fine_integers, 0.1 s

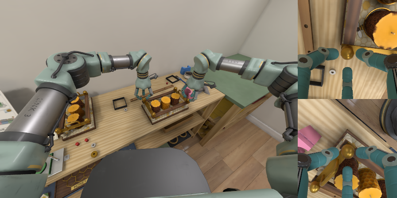R 543 -293 113, 1 0 -100, -52 86 -1, 33, tips 0 -24 147, 21 12 146, -21 12 146. L 568 -4 112, 0 0 -100, -50 -87 0, 32, tips 0 24 146, 21 -13 146, -21 -12 146. Base. Head -4 45. Camera 108 -7 552, 70 -4 -71, -6 -100 0
54316,-29304,11332,-8382,30191,-98,3267,0,-2422,14670,2114,1208,14646,-2112,1232,14636,56829,-445,11180,-30360,8055,-19,3215,0,2403,14627,2082,-1251,14644,-2070,-1194,14622,0,0,0,-649,7858

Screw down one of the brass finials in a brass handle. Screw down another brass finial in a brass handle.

54317,-29300,12549,-8374,30208,-94,3327,0,-2434,14671,2097,1211,14651,-2075,1269,14650,56828,-460,12514,-30360,8064,1,3201,0,2361,14626,2099,-1248,14640,-2086,-1211,14610,-3,-8,3,-642,7857
